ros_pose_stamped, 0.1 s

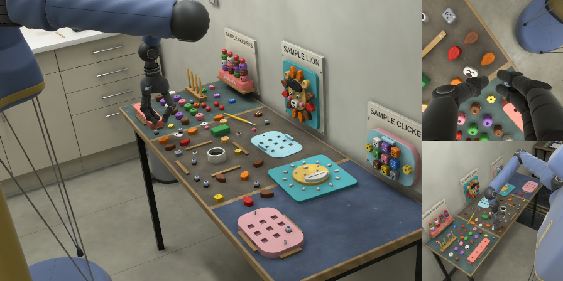R 507 -312 890, 0 0 -100, -49 87 0, 13, tips 0 -19 177, 15 17 178, -15 17 178. Base. Camera -620 -1880 1735, 59 67 -45, 71 -70 -11
pose: {position: {x: 0.5072, y: -0.3120, z: 0.8903}, orientation: {x: 0.253, y: -0.967, z: -0.002, w: 0.002}}
gripper: {position: 0.0131}
thumb: {thumb_x: 0.0000, thumb_y: -0.0187, thumb_z: 0.1765}
index: {index_x: 0.0152, index_y: 0.0169, index_z: 0.1777}
middle: {middle_x: -0.0152, middle_y: 0.0168, middle_z: 0.1778}
base: {forward: 0.0000, left: 0.0000, turn_left: 0.000}

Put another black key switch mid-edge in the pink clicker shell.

pose: {position: {x: 0.5165, y: -0.2750, z: 0.8868}, orientation: {x: 0.254, y: -0.967, z: -0.003, w: 0.002}}
gripper: {position: 0.0134}
thumb: {thumb_x: 0.0000, thumb_y: -0.0190, thumb_z: 0.1766}
index: {index_x: 0.0152, index_y: 0.0170, index_z: 0.1777}
middle: {middle_x: -0.0152, middle_y: 0.0171, middle_z: 0.1779}
base: {forward: -0.0001, left: -0.0001, turn_left: -0.001}
